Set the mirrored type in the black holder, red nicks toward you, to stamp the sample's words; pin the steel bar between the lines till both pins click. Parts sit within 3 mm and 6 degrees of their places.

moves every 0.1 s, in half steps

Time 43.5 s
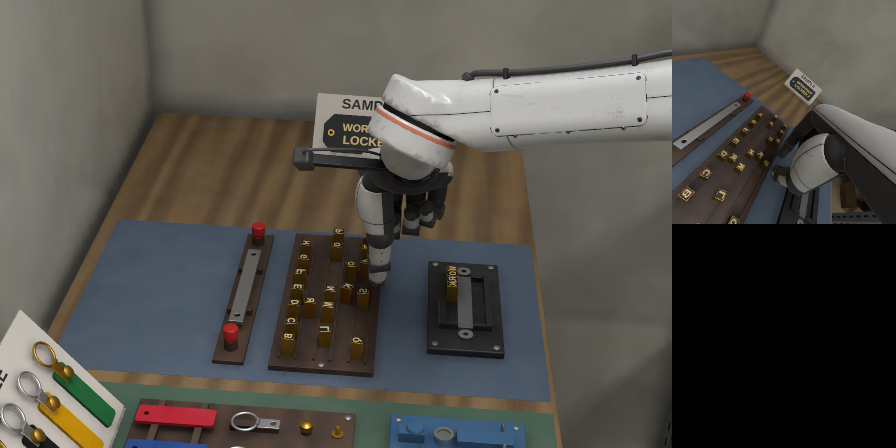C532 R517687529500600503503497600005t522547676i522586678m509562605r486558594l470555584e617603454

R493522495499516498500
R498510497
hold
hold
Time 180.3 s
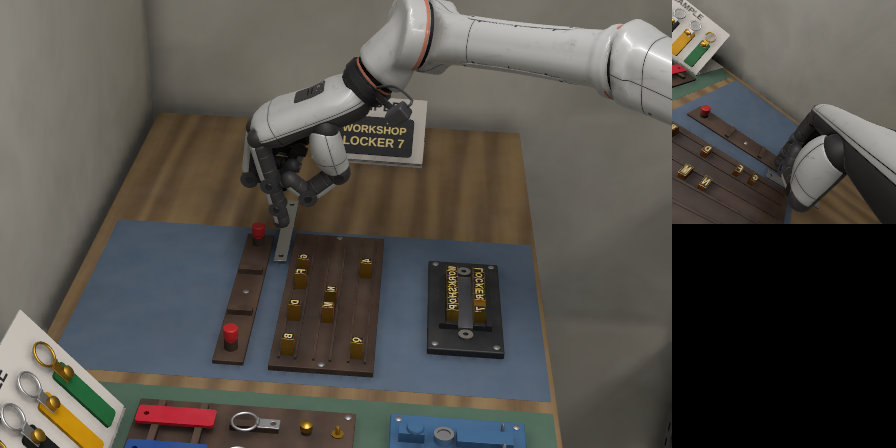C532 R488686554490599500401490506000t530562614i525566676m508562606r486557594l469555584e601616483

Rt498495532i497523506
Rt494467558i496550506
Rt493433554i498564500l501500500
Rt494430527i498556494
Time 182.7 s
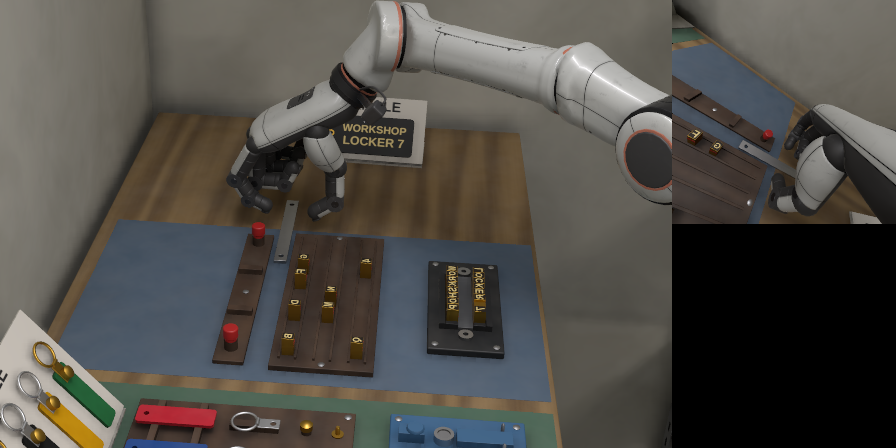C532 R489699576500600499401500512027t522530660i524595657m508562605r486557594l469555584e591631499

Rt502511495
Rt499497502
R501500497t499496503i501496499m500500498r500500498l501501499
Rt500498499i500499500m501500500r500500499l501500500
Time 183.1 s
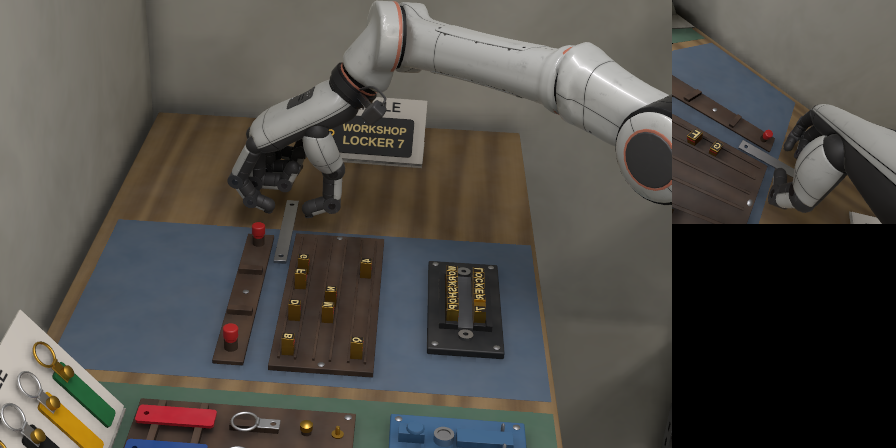C532 R489699576500600499401500512022t523534657i525592656m508562605r486557594l470555584e591631499

Rt502507497m500500501
Rt501503497i500498500m500500501
R503510496500498500500t501503499i499500500m500500501r500500501
R502522495500496500500t500501500i500499500
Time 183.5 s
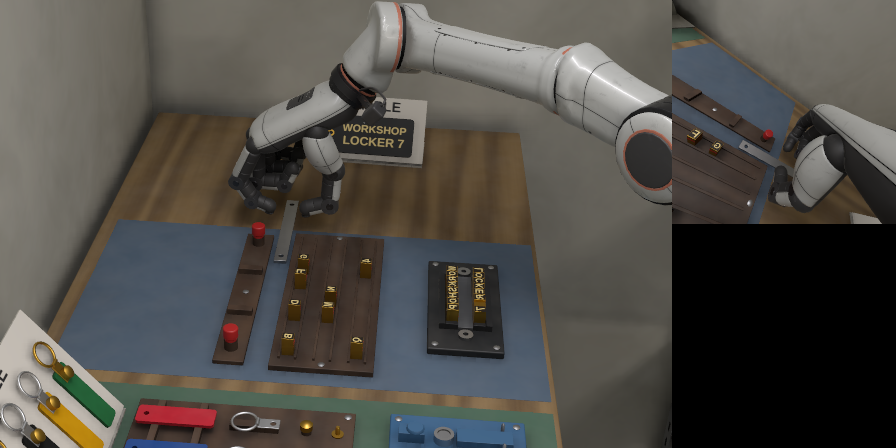C532 R489699576500600499401500512016t524539654i525591656m509562605r486557593l470555584e591631499

R501528497t500504499i500497499m500500498r500501498l500501498
R501526497t500501500i500501500m500501500r500501500l500501500
R503520496t500501500m500500501l500500501
R503512496t500500501r500500501
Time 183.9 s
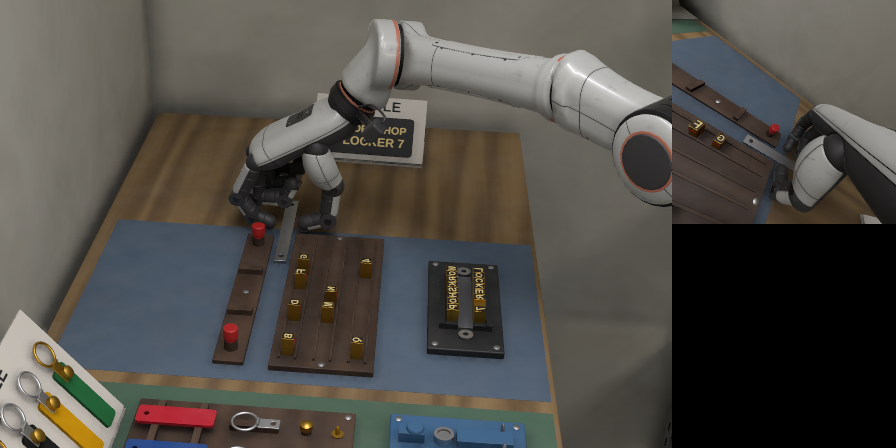C532 R489706576500600499401501510015t524541654i525592656m509562605r486558594l470556584e591632499

R501504497
hold
hold
Rt500505500i500496501
Rt500506500
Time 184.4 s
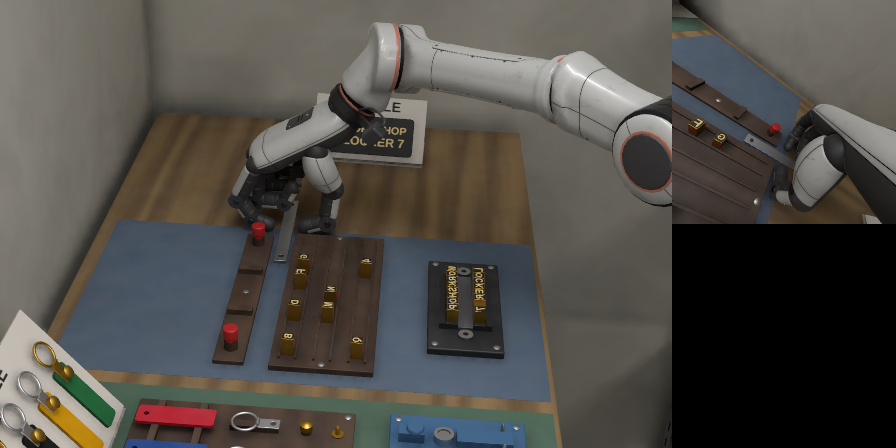C532 R489706576500600499401500510013t524542655i525592656m509561606r486557594l470555585e591632499

Ri500495500
Ri501495500
Rt500501500i501495500
Rt500502500i501495500
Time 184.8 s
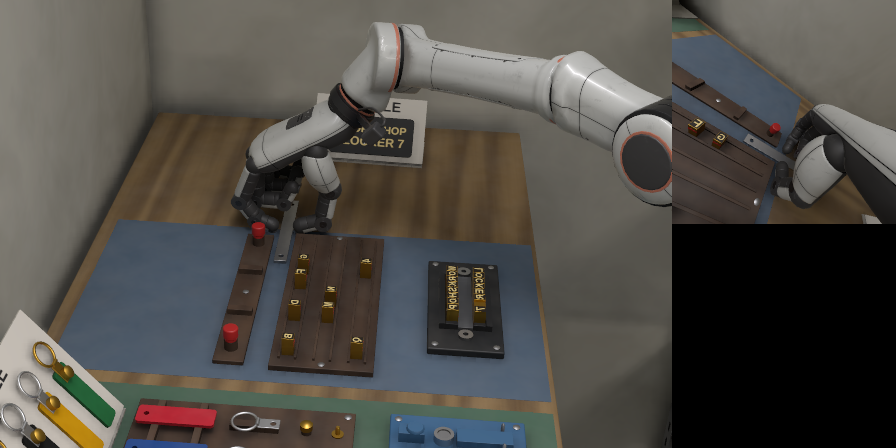C532 R489706576500600499401500510005t524547655i525586657m509561606r486557594l470555585e591632499

Rt500503500i500495500
Rt500504500i500495500
Rt500504500i500495500
Rt500500499i500499499
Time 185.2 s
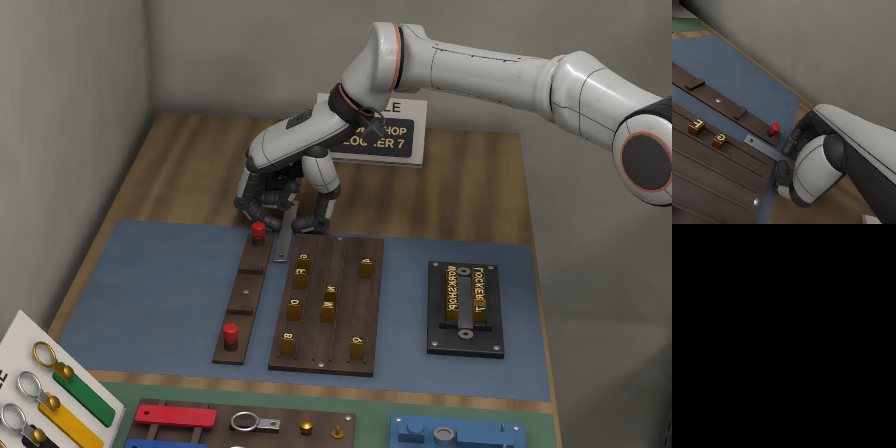C532 R489706576500600499401500510001t524549655i526582657m509561606r486557594l470555585e591632499

Rt501503498i501496498m500500497r500500498l501500498
Rm500500496r500500496l501500496
Rm500499495r500500496
Rt500505498i500495498m500500495r500500496l500501497
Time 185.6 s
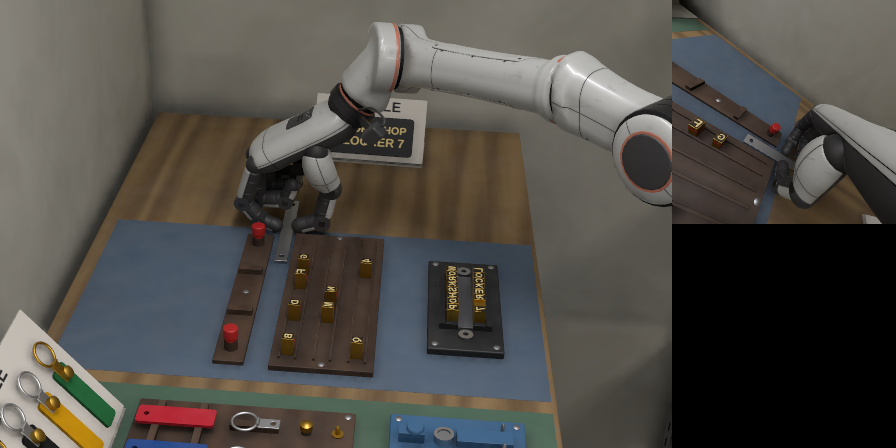C532 R489706576500600499401500510001t525549655i526581657m509561602r486557590l470555581e591632499

Ri501495498m500500496r500500496l500501497
Rt500506497i501494497m500500496r500500496l501501497
Rm500500496r500501496l501501497
Rt501507497i501493497m500500496r500501496l500501497
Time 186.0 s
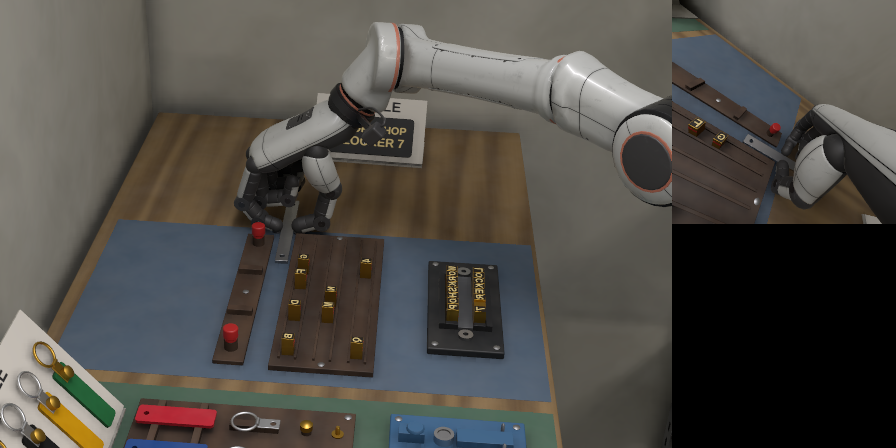C532 R489706576500600499401500510001t524549655i526581657m509561596r486557586l470557577e591632499

R503496496t501508497i501492497m500501496l500501497
R503492496m500501497r499501497l500501497
R501488497m500501497r499501497
R501486497
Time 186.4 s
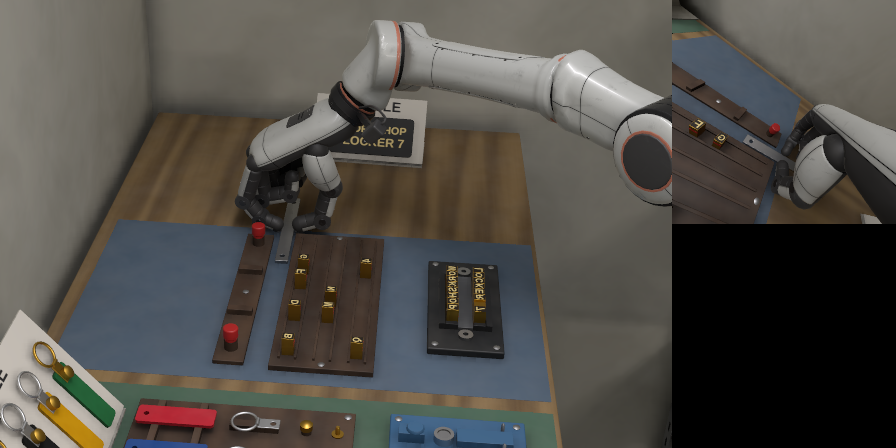C532 R489706576500600499401500510001t524549655i526581657m509562592r486558582l469558574e591631499

R501486497m500502498r500502498l500501498
R501488497
R501492497
hold
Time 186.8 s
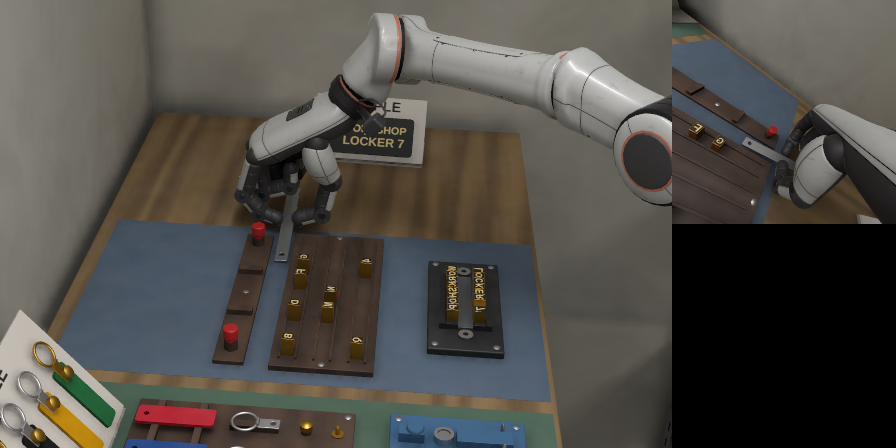C532 R489703576500600499401500510002t524549655i526581657m509564590r486560580l469559572e591631499

hold
R503492496
R503484496
R503480498
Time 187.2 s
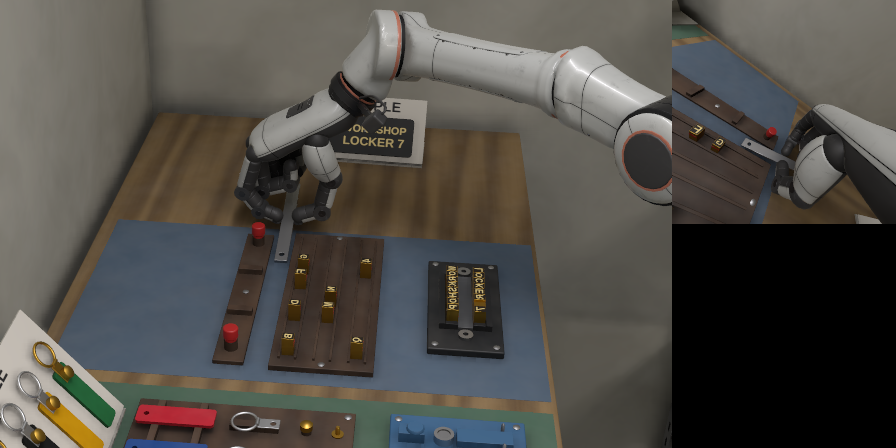C532 R489702575500600499401500510002t524549655i526581657m509564590r486560580l469559572e591631499

R501480497
R501478497
R501478497
R503478496
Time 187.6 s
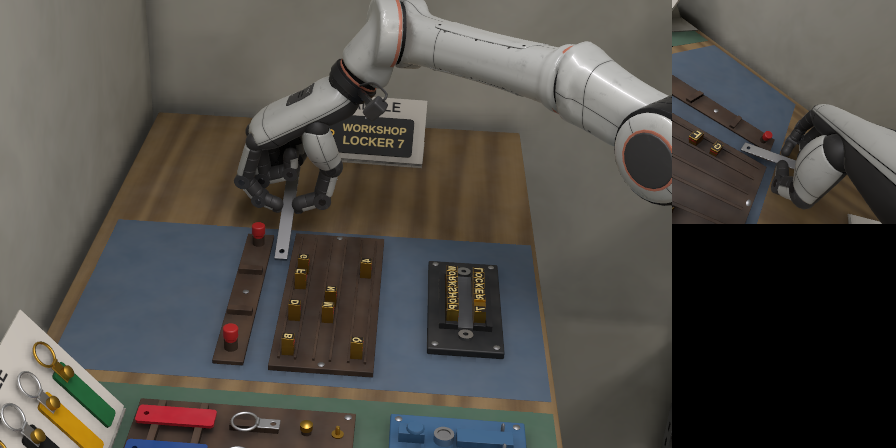C532 R489697576500600499401500510002t524549655i526581657m509564590r486560580l469559572e591631499

R503478496
R501478497
R501482497
R501490497
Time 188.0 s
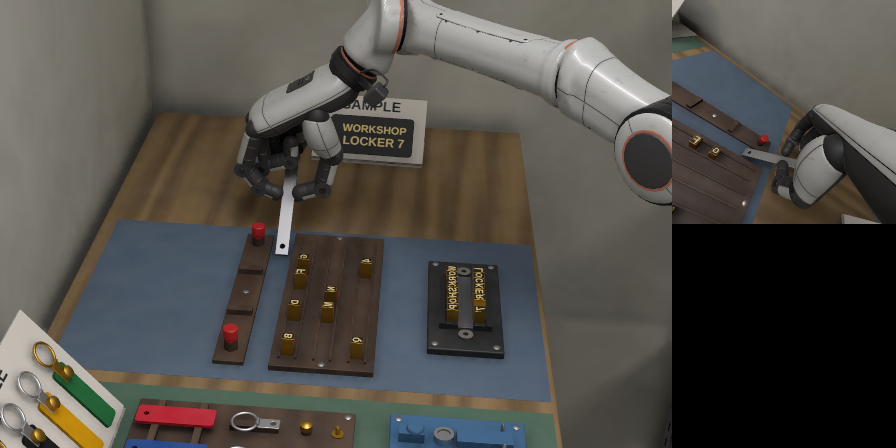C532 R489693576500600499401500510002t524549655i526581657m509564590r486560580l469559572e591631499

R503496496
hold
hold
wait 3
R502498495
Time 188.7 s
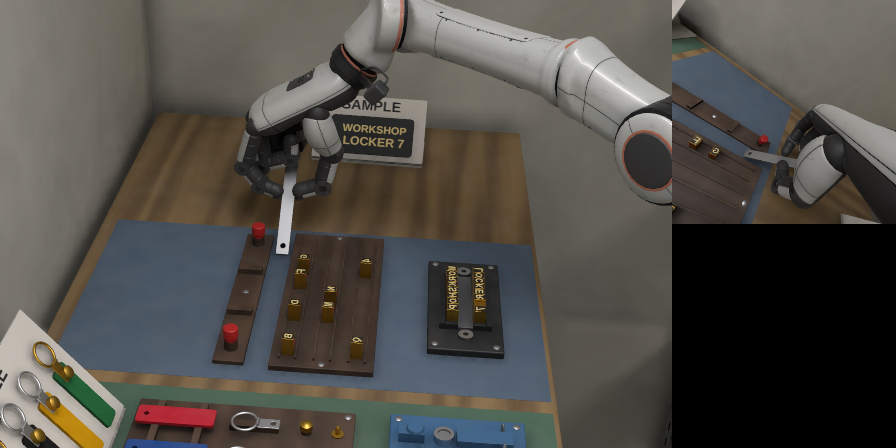C532 R489693576500600499401500510002t524549655i526581657m509564590r486560580l469559572e591631499

hold
hold
hold
R501488497
R503480496
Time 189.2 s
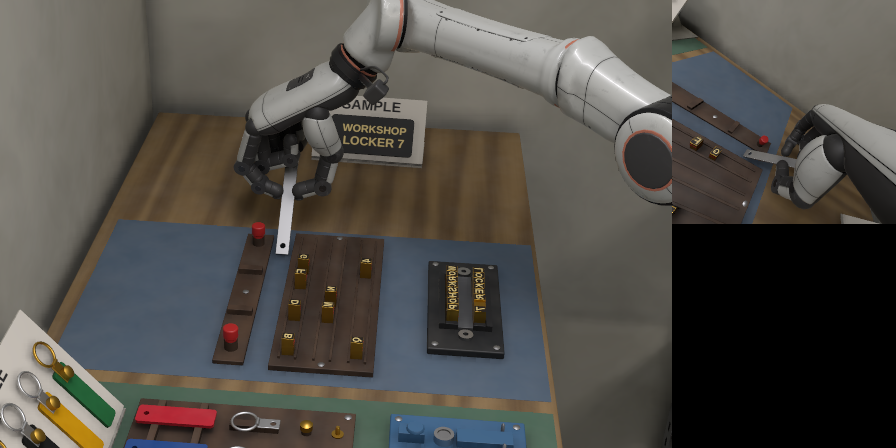C532 R489692575500600499401500510002t524549655i526581657m509564590r486560580l469559572e591631499

R502472492
R500470484
R498478469500498500500
R497490458
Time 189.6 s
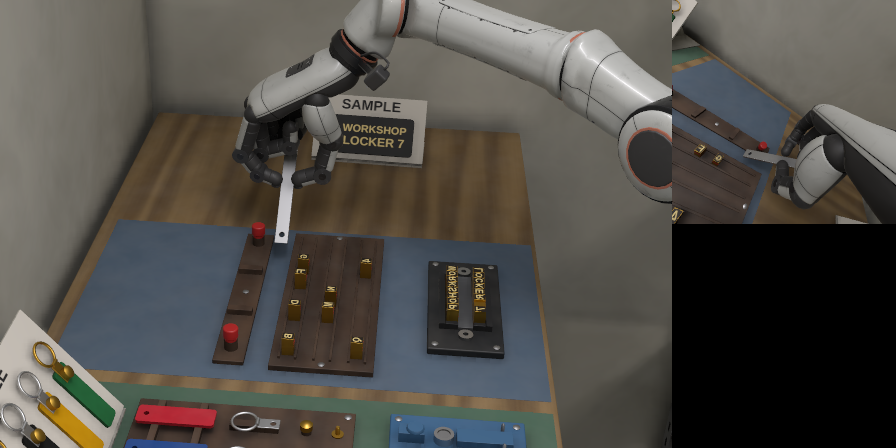C532 R488687572500600499400500510002t524549655i526581657m509564590r486560580l469559572e592629497

R497496454
R497498454
R497498454
R495498455
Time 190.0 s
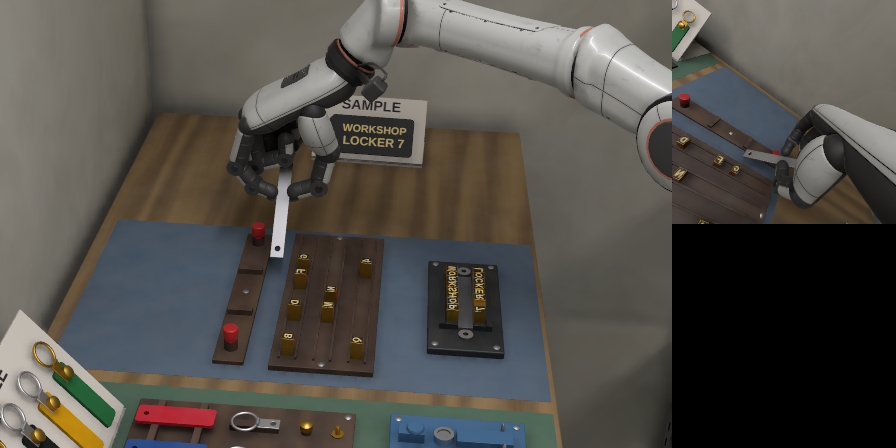C532 R487686563500600499400500510002t524549655i526581657m509564590r486560580l469559572e594623490

R492498454
R491500455
R488500454
R487498457
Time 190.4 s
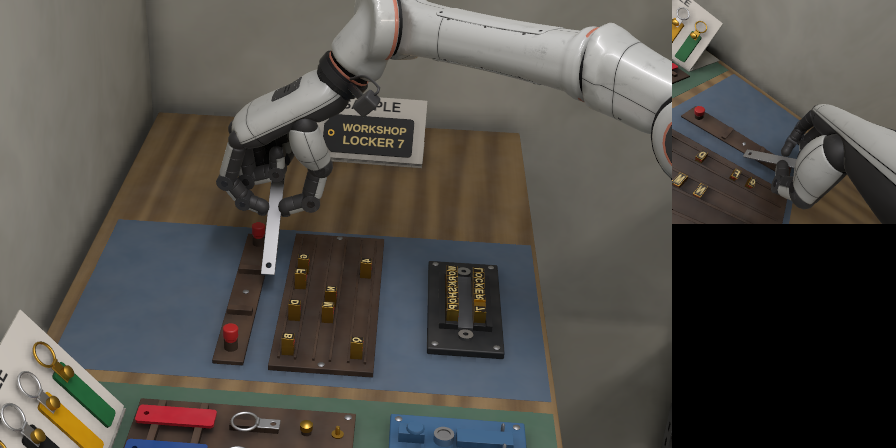C532 R485687553500600499400501510002t524549655i526581657m509564590r486560580l469559572e595620485

R487498457
R484498456i502492495m500500499r499501499
R484498456
R484498459
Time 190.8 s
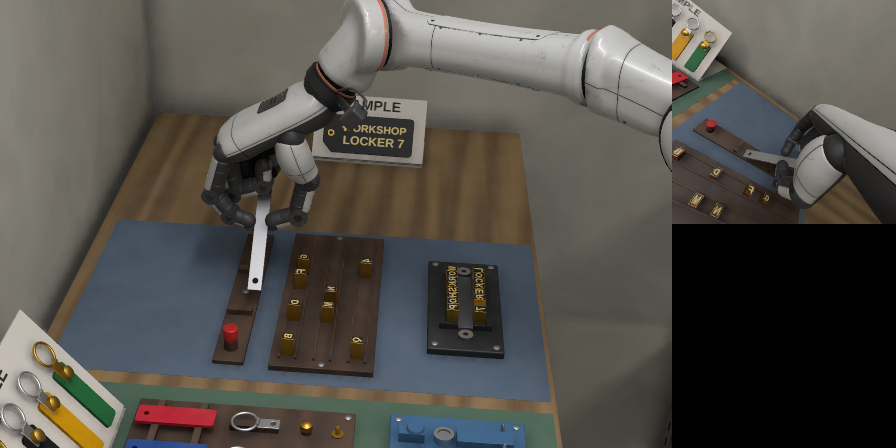C532 R481687545501600499400501510002t524549655i526581657m509564589r486561579l469559572e596618481

R487496464
R489498467
R491500475
R494500481499498503500
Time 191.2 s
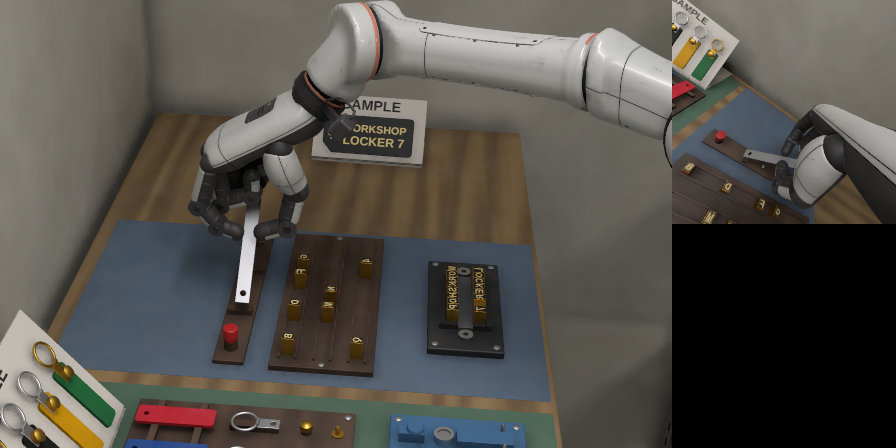C532 R478686538501600499400501510002t524549655i526581657m509564589r485561579l469559572e596617478

R498498488
hold
hold
hold
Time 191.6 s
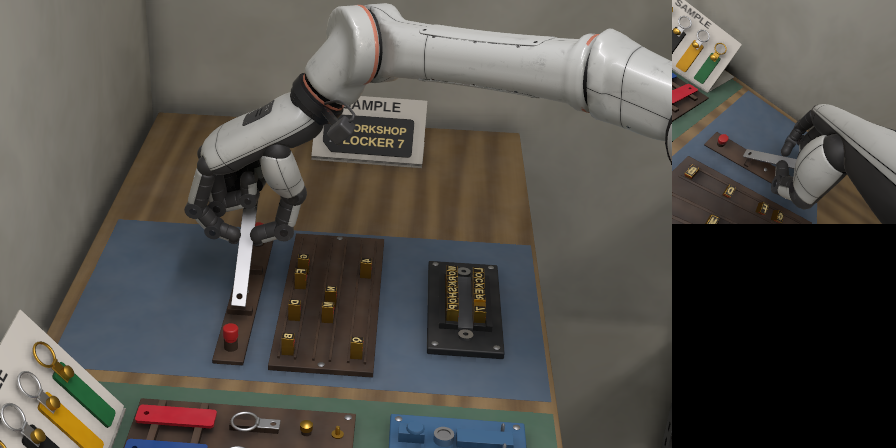C532 R477686537500600499400500509002t524549655i526581657m509564589r485561579l469559572e596616478

R500508500
R497518499502498499500
R499522498
R501522497
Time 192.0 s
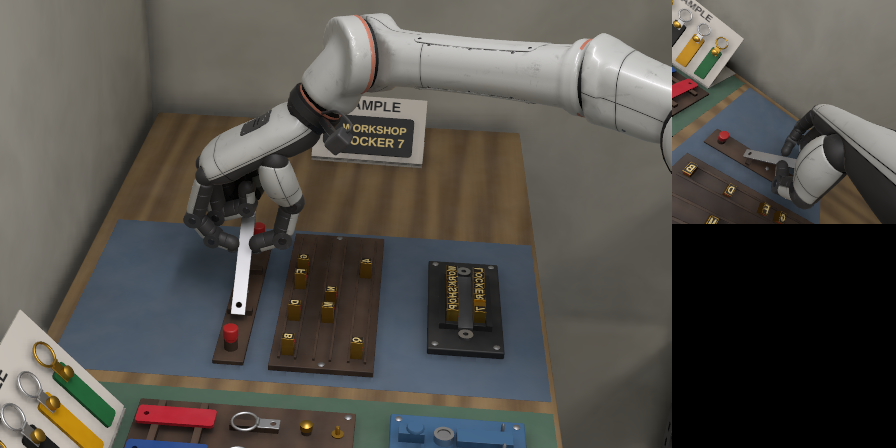C532 R477690537500600499400500508002t524549655i526580657m509564589r485561579l469559572e595617478

R501520497
R501518497
R503516496
R501516497
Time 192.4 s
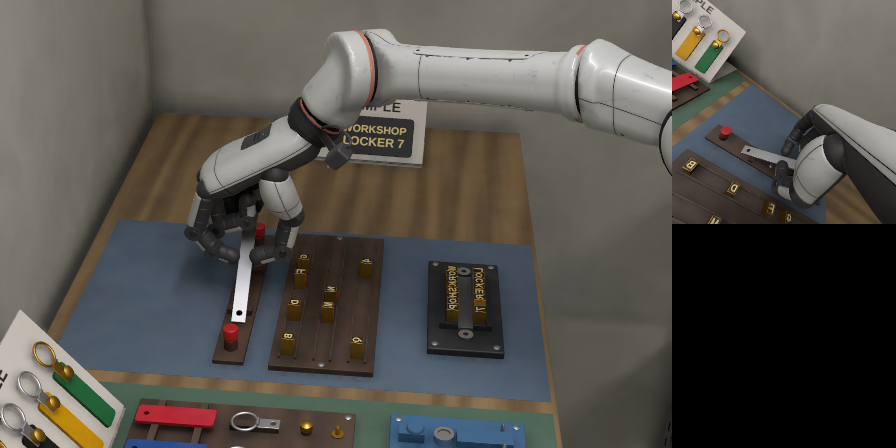C532 R477695537500600499400500508002t524549655i526580657m509564589r485561579l469559572e595617478

R501516497
R501516497
R501516497
R501516497
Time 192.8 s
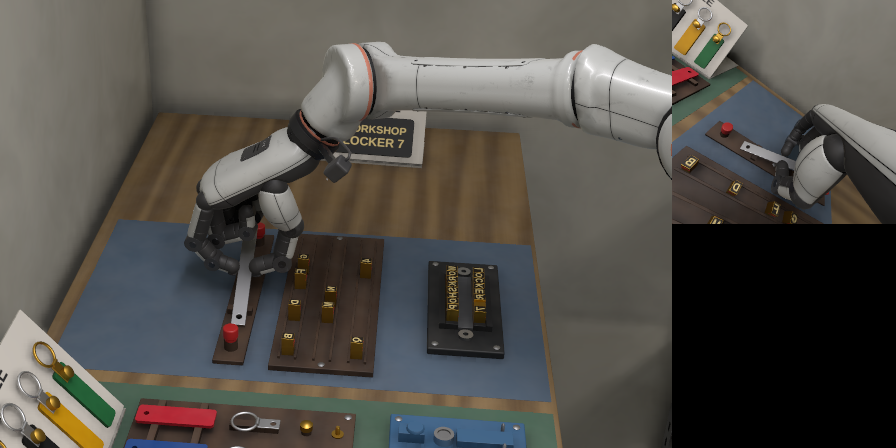C532 R477698537500600499400500508002t524549655i526580657m509564589r485561579l469559572e594618479

R501516497
R501514497
R502512499
R503510498
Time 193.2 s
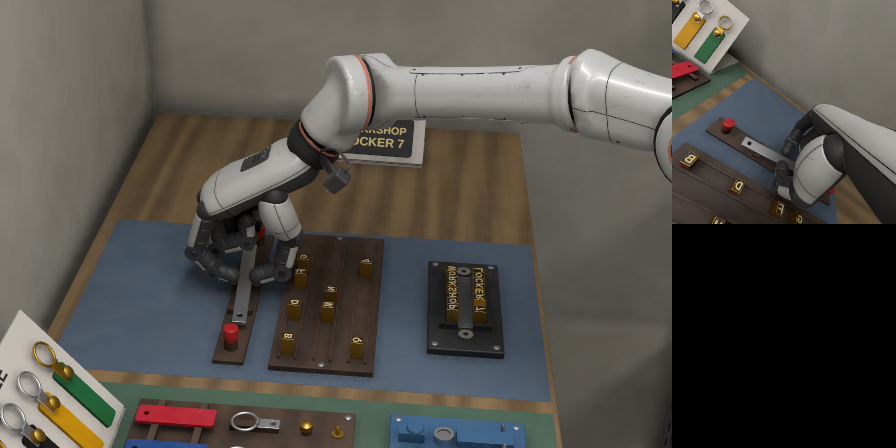C532 R477702537500600499400500508002t524549655i526580657m509564589r485561579l469559572e594618479

R503508496
R501506497
hold
hold
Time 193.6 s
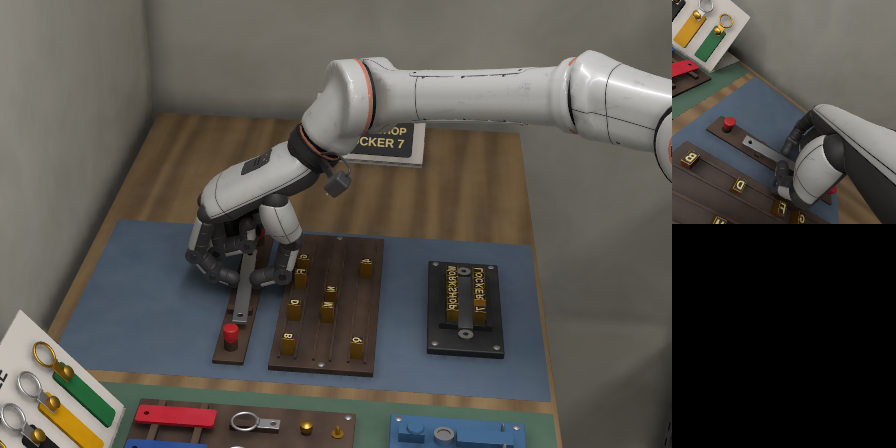C532 R477703537500600499400500508002t524549655i526581657m509564589r485561579l469559572e594618479

hold
R501500497t501504498i500496498
R501498497t500500501i500499500
Rt500499500i500501500
R502496499t500498500i500502500
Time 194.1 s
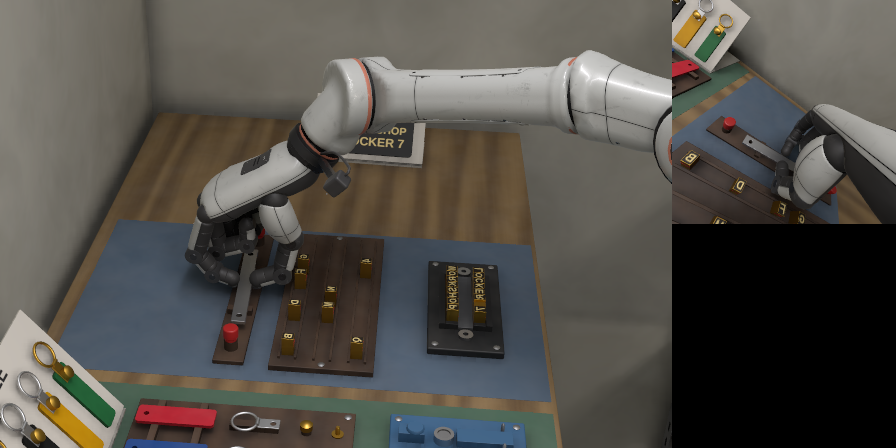C532 R477702537500600499400500508003t524548655i526581657m509564589r485561579l469559572e594618479

R502482499t500497500i500503500
R503464496500504500500t500494500i499508500m500498506r500498505l501498505
R508448493502518503500i499508500m500497510
R513440490502532508500t500498499m500498512r501496506l501497508
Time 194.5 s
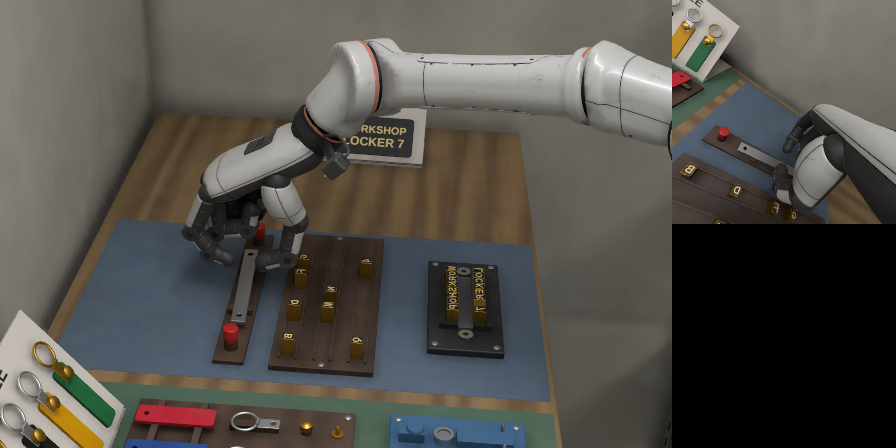C532 R478694537498600500402498517012t524542655i525589657m509561597r486559584l469557576e596616477

R515440487503540510500m499500509r500498507l500499505
R515452487502540508500m499501506r500499506l500500504
R509474492503524505500r500501505l501500502
R503492496m500500502r500500503l501500502
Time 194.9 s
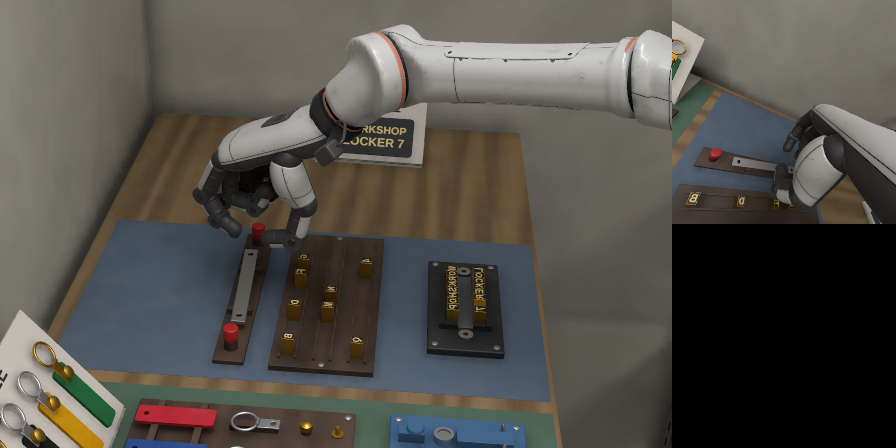C532 R480686535493600503408492539012t524543654i525591657m508562604r486557591l469556582e604610469

Rr500500503l501500502
Rl500500502
R501500497500500500500i499500500
Rt500492507i498513504m500501506r500500502
Rt500465519i498533507m498517530r499504521l501498509
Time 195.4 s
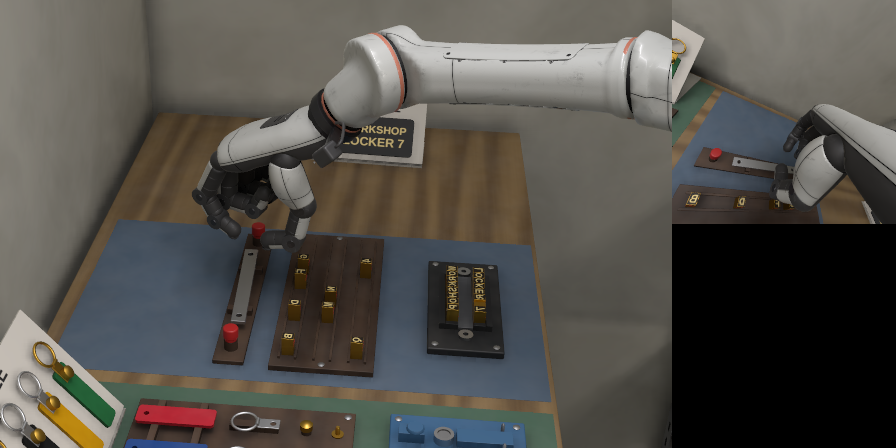C532 R480686535493600503408493539015t524541656i524594658m509562606r486557594l469556584e604610469

Rt497433514i498566500m496563553r496536556l499507540
Rt496421490i505570490m497600541r491591558l492556563
Rt497442477i508554484m499595512r495621522l484613530
Rt499471479i507528487m501556492r501589492l489612488
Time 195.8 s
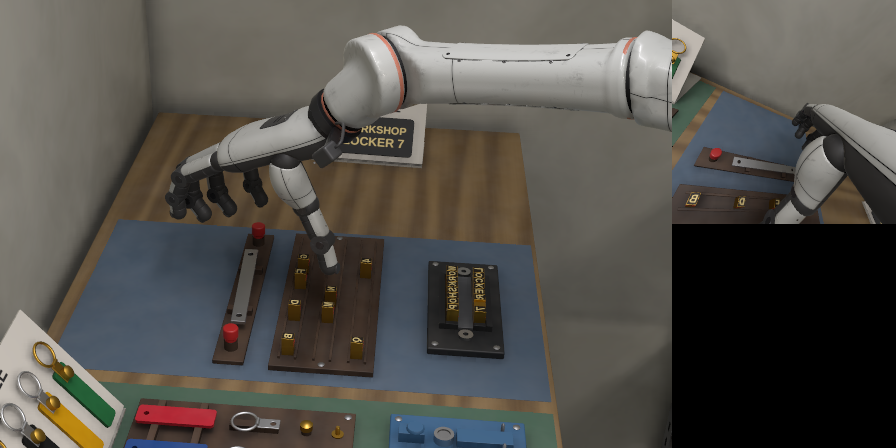C532 R480686535493600503408493539136t521457659i527673653m505658659r478644659l458614651e604610469

R503498496t500491490m501524492l496559473
Rt501498497m500512494r503510494l502513487
R501500497499504498500t501502501i500498503m500502502r501500502l504496504
R498502497502518495500t500509506i500492509m500493509r500492509l504493506
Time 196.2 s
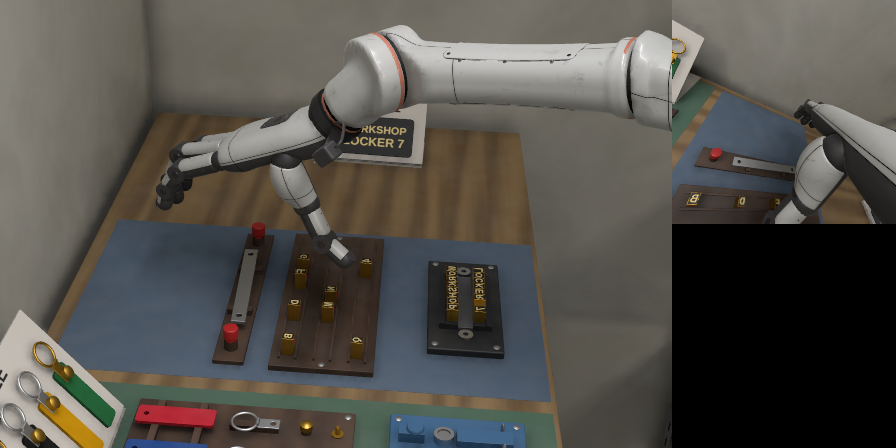C532 R480686535493600502409493540136t521448650i530684648m505683650r482685644l458670628e604610469

R495504496502534492500t500511511i500489512m500488512r500488512l502490510
R494504494504540491500t500512511i500488512m500487511r500488512
R493504495505546488500t500510508i500487511m500487510r500488511l500494505
R491504496507554487500t500511506i500487510m500488509r500488510
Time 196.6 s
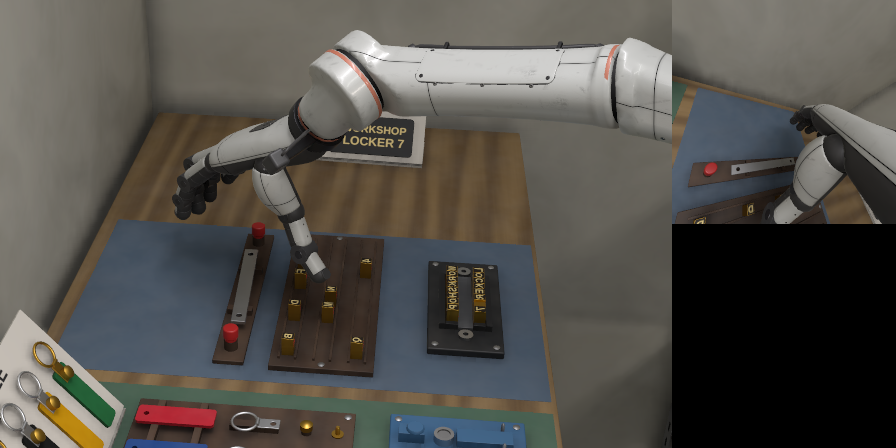C532 R479687535502600504424498565136t521462662i530670663m506667666r483670660l460659638e599612467

R489506497506558485500t500508505i500489509m500495504r500494504
R487506498507562484500i500495504m500496504r500494504
R487506498506562483500t500503502i500496502m500498502
R489506497506556485500t500502501
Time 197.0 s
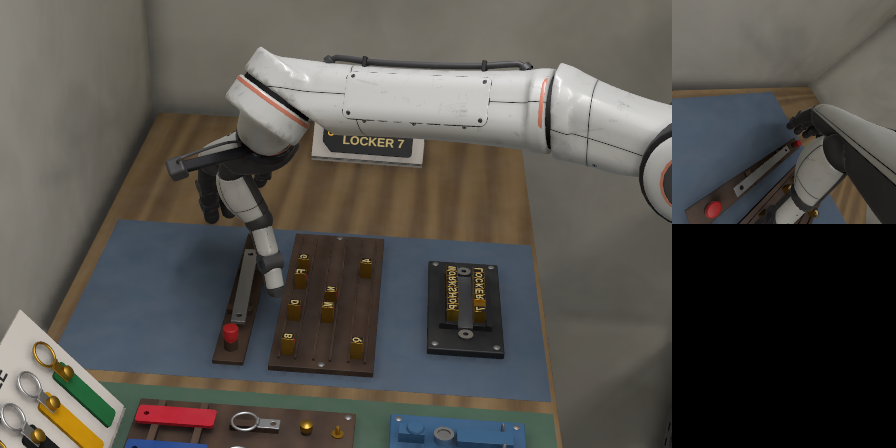C532 R477688535514599504462502592136t521471668i530659671m506660672r483661667l461656640e584621468

R492508498506550485500t500501501i500498501m500498500
R494508497505538488500t500496497i500500501m500499500
R498506497501520493500t500502501
hold
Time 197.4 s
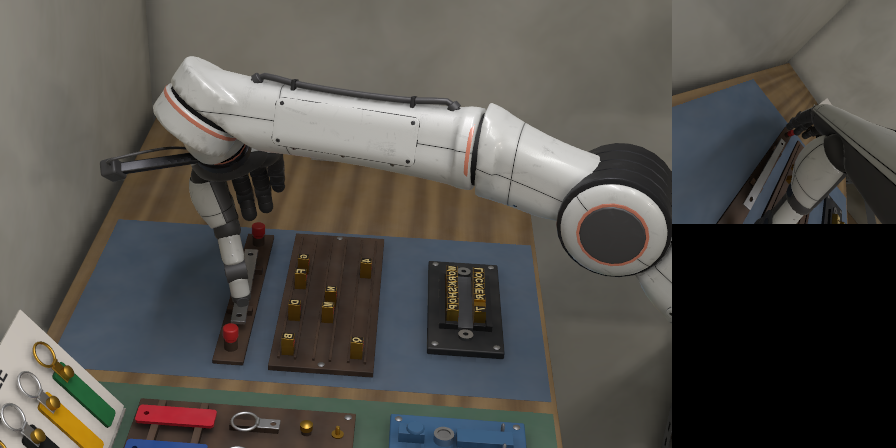C532 R476689535522598501490501599136t521470667i530658672m506658672r483660667l461656640e570634470

Rt503504502i500500499
Rt500502501
R501506497502498499500
R497522499
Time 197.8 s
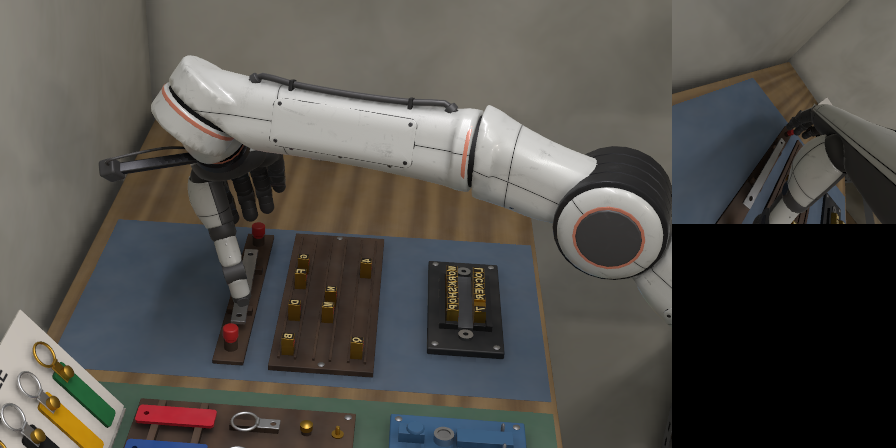C532 R476689535523597502489501599136t522474670i530658671m506658672r483660667l461656640e569634470

R496536500502498499500
R498538501501498497500
R500532500
R501526497
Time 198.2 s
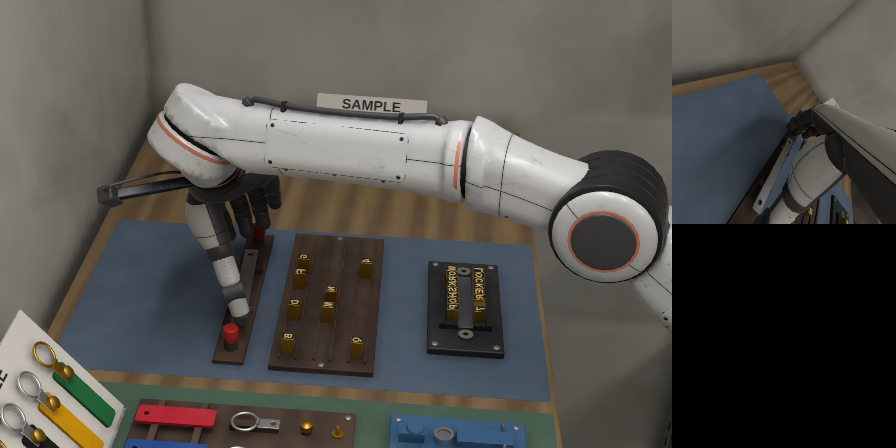C532 R475697536524597502488501599136t521474670i530658671m506658672r483660667l461656640e568635471

R501522497
R501514497
R502510499
hold
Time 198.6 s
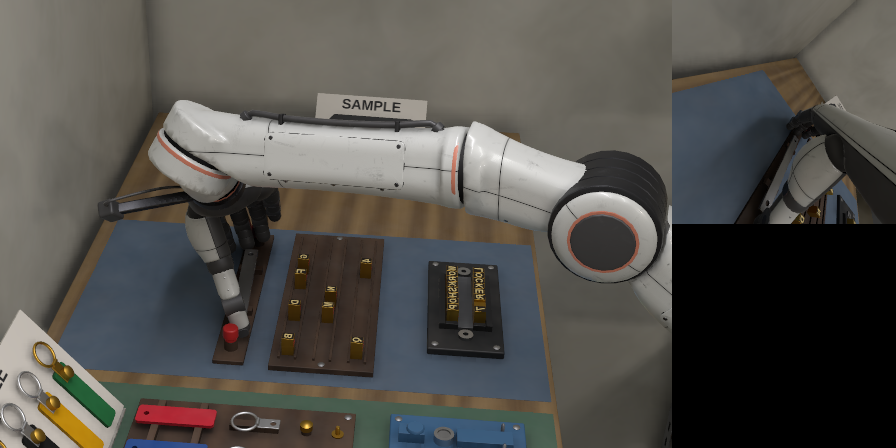C532 R475701536524597502488501599136t521474670i530658671m506658672r483660667l461656640e568635471

hold
R503500496i500499501m500499501r500498501l500492505
Ri500494504m500496503r500494503l500492506
Rm500495503
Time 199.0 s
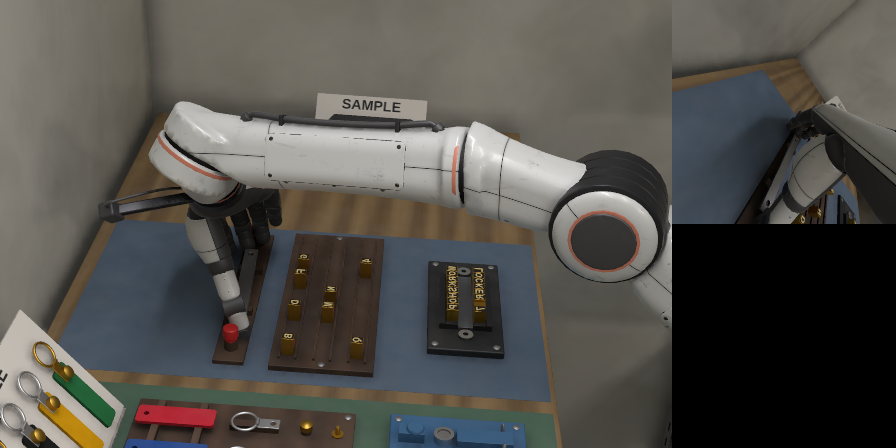C532 R475701536524597502488500599136t521475670i530657672m506658673r483657668l460650644e568635471

Ri500494503m500494503r500495503
Ri500495503m500494503r500496503
Rt500501500i500499500m500499500
Rt500506502i500498500m500497500
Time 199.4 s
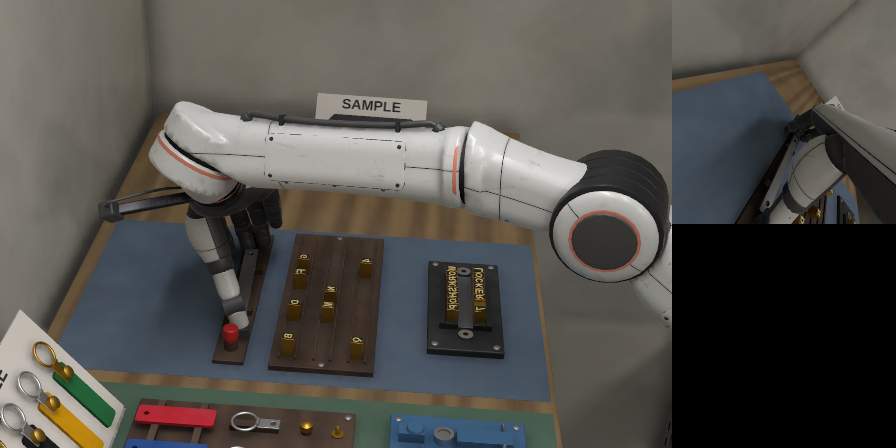C532 R475701536524597503488500599136t521475670i530650676m505655676r483651672l461646646e568635470

Rt500509503i500497500m500496500r500496500l499499500
hold
Rt500504501m501495501
Ri500500501m501493502
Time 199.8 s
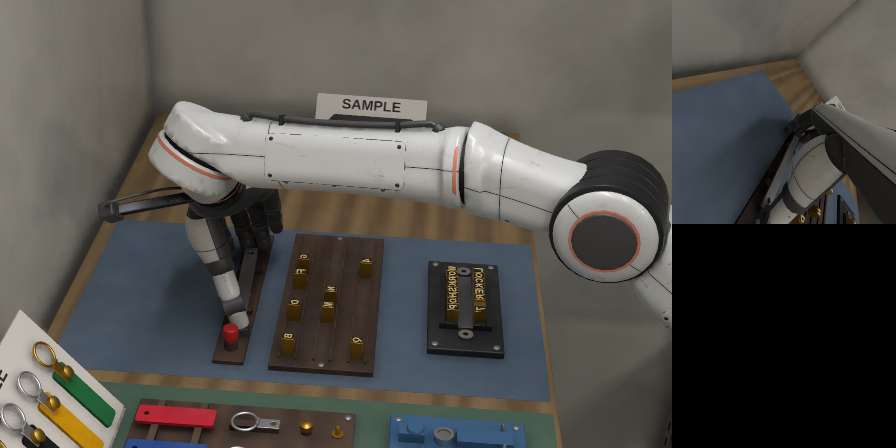C532 R475701536524597503488500599136t521480672i530647676m505657675r483647672l461641649e568635470

Rt500502501m501494502
hold
hold
R502500499t499504501i500499500m500494501
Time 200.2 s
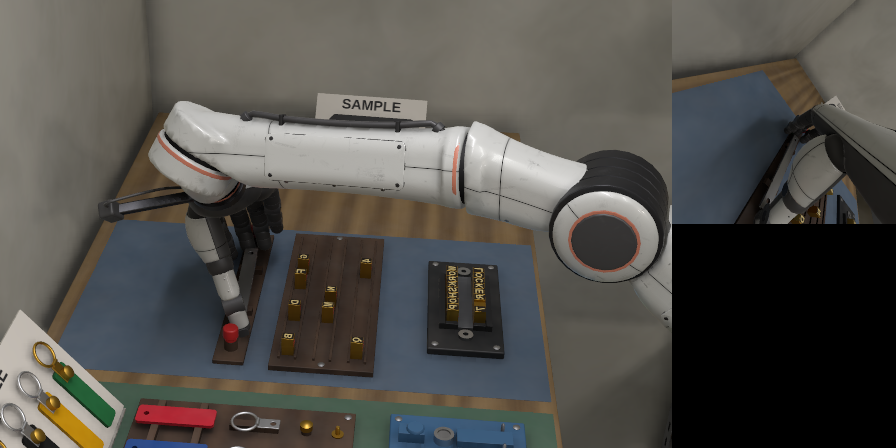C532 R475701536524597503488500599136t522479672i530648677m505656675r483647672l461641649e568635470

R502498499
R502494499m500493501l499504498
R503490496
R503488496
